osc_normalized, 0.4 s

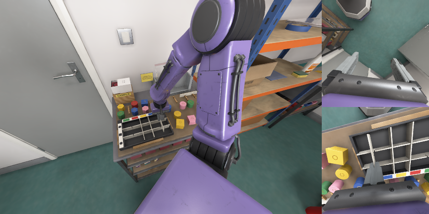R 362 -368 859, 4 -3 -100, 56 83 0, 2. L 429 402 1100, 0 0 -100, 0 100 0, 94. Base. Head -50 47. Camera 101 -61 1379, 44 -53 -73, -77 -64 0

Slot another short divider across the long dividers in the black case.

[0.002, 0.005, -0.046, 0.000, 0.000, 0.000, 1.00, 0.000, 0.000, 0.000, 0.000, 0.000, 0.000, -1.00, 0.000, 0.000, 0.000, 0.000, 0.000]
